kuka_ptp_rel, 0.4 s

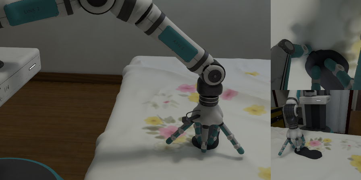R joints -12 69 62 0 49 -69, 721 137 16, 0 0 -100, 16 99 0, 35, tips 0 -26 146, 113 -37 129, 15 20 146, -15 20 146, -113 -37 129. Torso joints 370. Camera 602 -880 622, -10 92 -38, 99 11 0

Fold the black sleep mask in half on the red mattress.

GRIP(27.0)
SET_thumb({thumb_x 0.0, thumb_y 4.1, thumb_z 1.0})
SET_middle({middle_x -2.9, middle_y -4.4, middle_z 0.9})
SET_ring({ring_x 2.2, ring_y -4.4, ring_z 0.8})
